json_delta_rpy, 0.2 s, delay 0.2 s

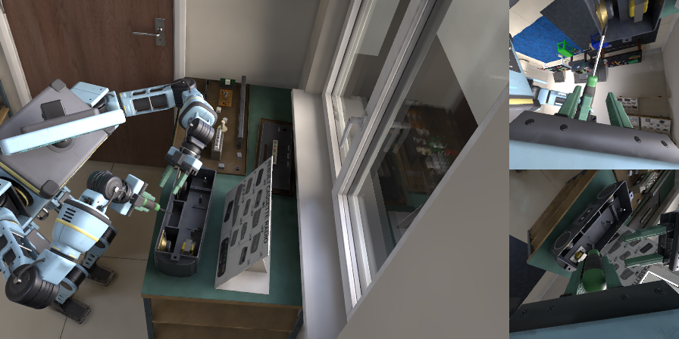R 458 -35 297, 29 50 -81, 12 83 55, 29. L 486 48 303, -12 -83 -54, 95 -25 17, 46. Base. Camera 943 -758 1461, -15 65 -75, 92 36 13

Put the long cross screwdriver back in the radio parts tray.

{"right": {"grip": 0.00}, "left": {"position": {"x": -3.8, "y": -19.4, "z": -13.3}, "grip": 0.38}}
